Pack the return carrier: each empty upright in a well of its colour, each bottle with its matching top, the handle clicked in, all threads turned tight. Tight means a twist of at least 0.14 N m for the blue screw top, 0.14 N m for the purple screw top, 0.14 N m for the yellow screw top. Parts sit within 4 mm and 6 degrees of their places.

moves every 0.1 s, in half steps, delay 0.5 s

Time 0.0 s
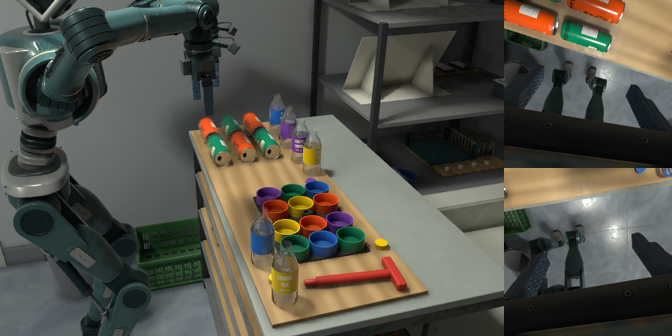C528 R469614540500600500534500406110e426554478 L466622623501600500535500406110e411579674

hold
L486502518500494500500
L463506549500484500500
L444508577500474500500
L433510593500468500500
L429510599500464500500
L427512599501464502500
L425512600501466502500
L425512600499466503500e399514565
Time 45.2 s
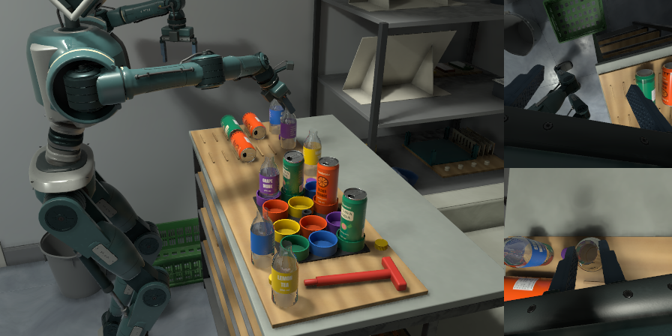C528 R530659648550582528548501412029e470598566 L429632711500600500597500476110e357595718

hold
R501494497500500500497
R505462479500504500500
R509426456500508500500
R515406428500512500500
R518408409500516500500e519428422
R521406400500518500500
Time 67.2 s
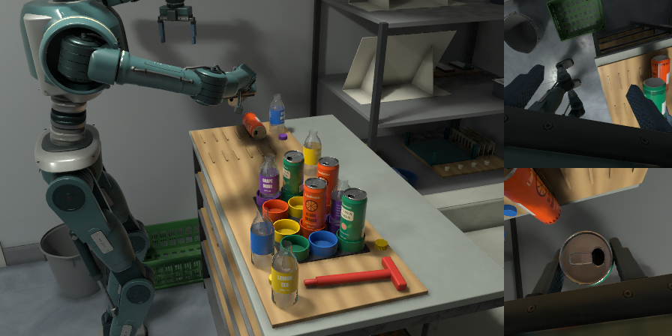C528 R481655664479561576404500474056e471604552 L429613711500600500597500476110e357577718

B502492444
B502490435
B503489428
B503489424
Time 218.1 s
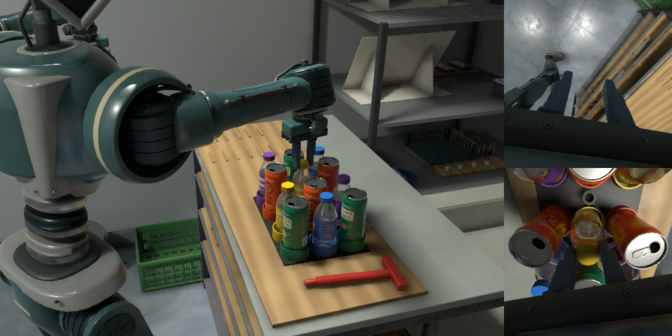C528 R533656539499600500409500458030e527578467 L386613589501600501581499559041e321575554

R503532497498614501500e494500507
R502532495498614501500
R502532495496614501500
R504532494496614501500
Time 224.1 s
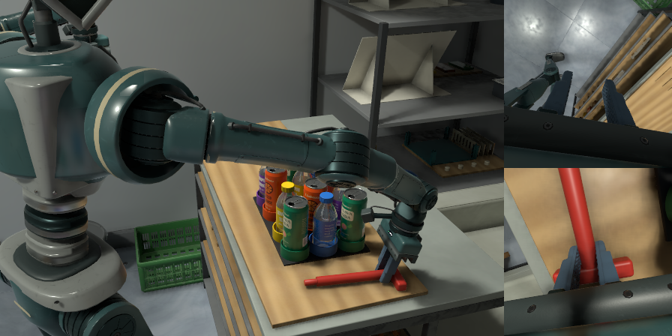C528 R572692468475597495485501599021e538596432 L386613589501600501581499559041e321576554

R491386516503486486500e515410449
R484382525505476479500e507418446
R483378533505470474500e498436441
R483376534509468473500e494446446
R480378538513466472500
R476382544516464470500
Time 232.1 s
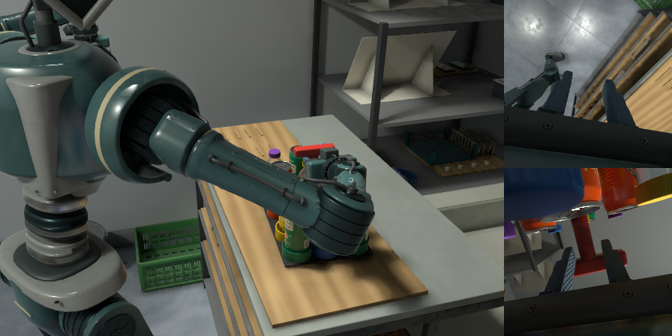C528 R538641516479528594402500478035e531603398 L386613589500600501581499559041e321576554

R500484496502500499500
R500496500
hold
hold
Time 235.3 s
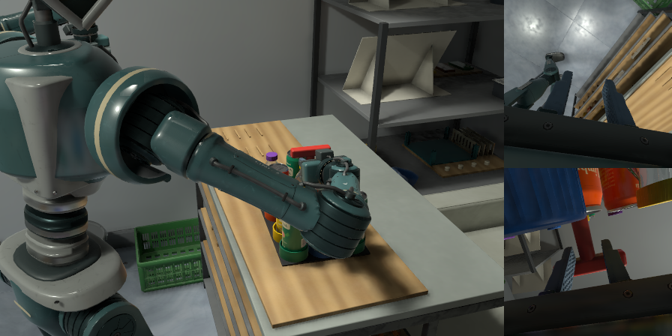C528 R535645522479528594402501478036e531607401 L386613589500600501581499559041e321576554

hold
hold
hold
hold
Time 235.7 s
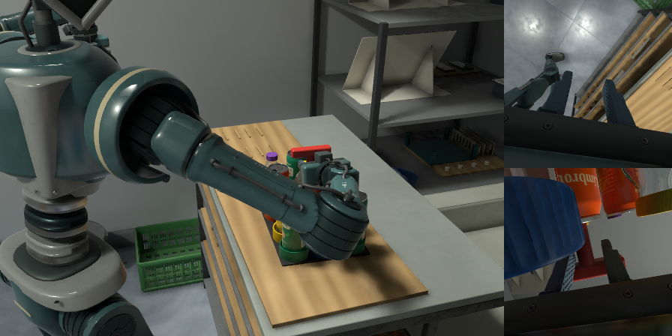C528 R535647523479527594403501478036e531609402 L386613589501600501581499559041e321576554

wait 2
R502500489
R505500479
R507498474
R505498474
R507494469
R508488465
R511466457
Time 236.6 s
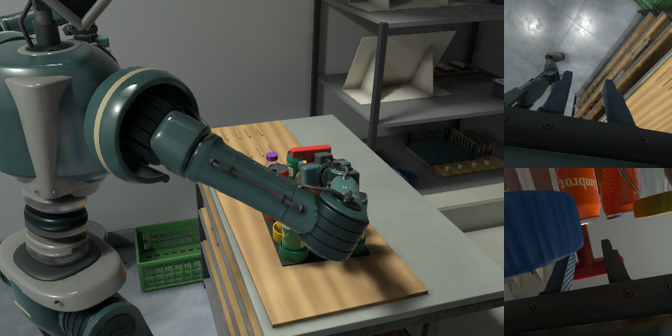C528 R535647521479528594403501478036e530608401 L386613589501600501581499559041e321576554

R512450453
R510434453
R508432460
R505440470
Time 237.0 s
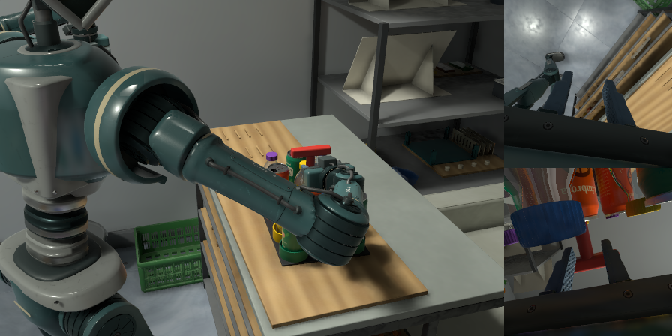C528 R537646515479528594403501478036e529607396 L386613589501600501581499559041e321576554

R505452479
R503472490
hold
hold
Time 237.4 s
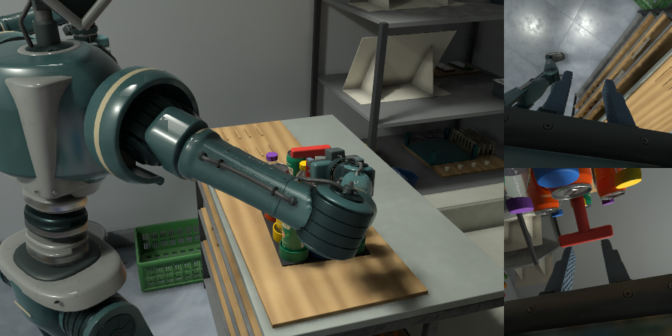C528 R539635506479528594402501478036e528597388 L386613589501600501581499559041e321576554

hold
hold
hold
hold
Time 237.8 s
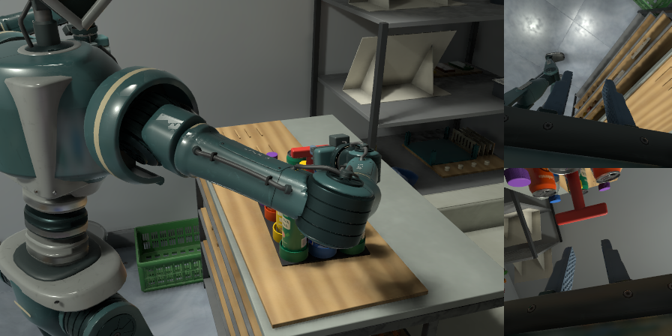C528 R540627502479528594403501478036e527590383 L386613589501600501581499559041e321576554

hold
hold
hold
hold
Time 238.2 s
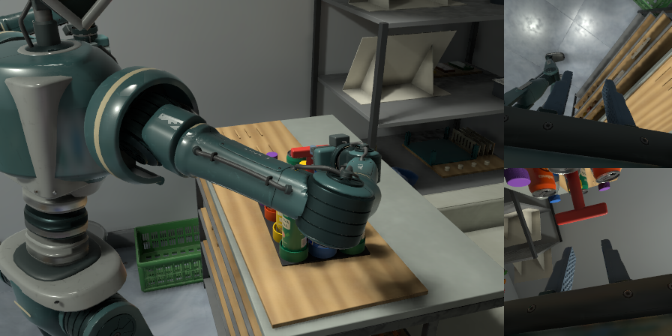C528 R540627502479528594403501478036e527590383 L386613589501600501581499559041e321576554

hold
hold
hold
hold
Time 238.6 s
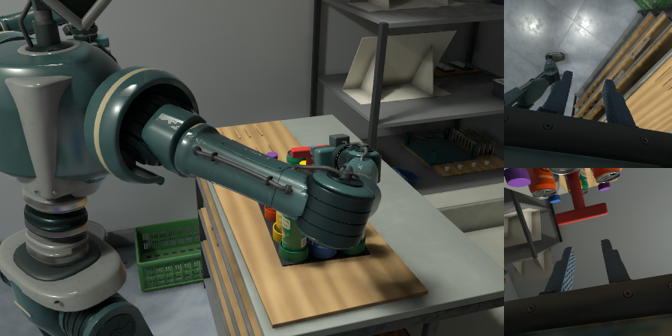C528 R540627502479528594403501478036e527590383 L386613589501600501581499559041e321576554

done
